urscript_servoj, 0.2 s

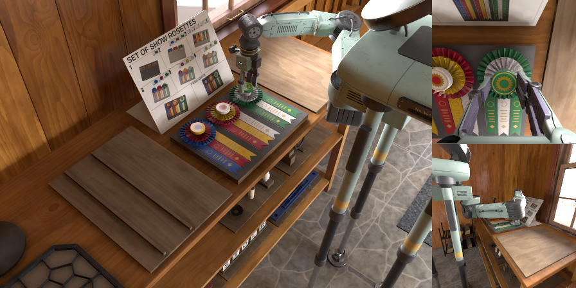R joints 64 99 -75 121 106 -97 -120, 622 -12 81, 0 0 -100, 0 -100 0, 50. Torso joints 605. Base. Camera -144 1063 1132, 45 -53 -72, -76 -65 0
servoj([1.1123, 1.7341, -1.3171, 2.1144, 1.8440, -1.6997, -2.1006])
rq_move(149)
set_torso([0.605])
set_base([0.000, 0.000, 0.0000])

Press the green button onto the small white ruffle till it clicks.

servoj([1.1124, 1.7331, -1.3180, 2.1144, 1.8434, -1.7002, -2.1009])
rq_move(170)
set_base([0.000, 0.000, 0.0001])
